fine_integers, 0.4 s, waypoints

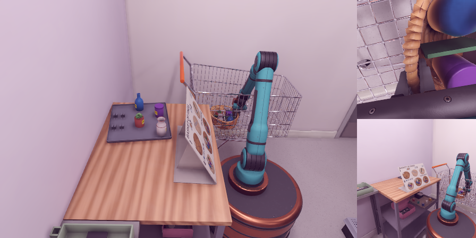R 297 -553 545, 12 7 -99, 87 47 14, 11. Base. Camera 50 1181 1692, 34 -74 -58, -90 -43 3
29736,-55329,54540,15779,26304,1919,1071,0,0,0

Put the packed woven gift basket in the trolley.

29869,-55327,54702,15744,26245,2321,935,3,-8,-1
